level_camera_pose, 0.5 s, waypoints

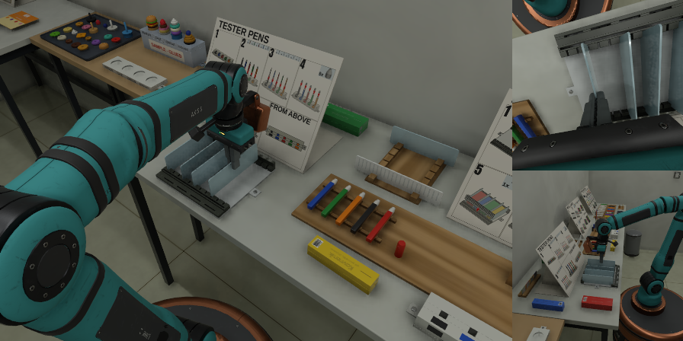R -90 667 744, 0 100 0, -76 0 65, 2. Base. Camera 734, -4 68 73, 100 5 0
R477667436500600500424500565002 B500500500

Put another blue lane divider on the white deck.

R477668436500600500424500565000
